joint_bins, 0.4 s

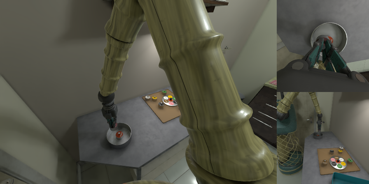R joints 145 -5 20 121 -17 -26 59, 596 -34 158, 0 0 -100, -41 -91 0, 9. Torso joints 654. Base. Camera 132 -32 719, 76 -30 -58, -37 -93 0

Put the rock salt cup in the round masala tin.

122 121 133 124 126 131 137 0 128 128 128 128
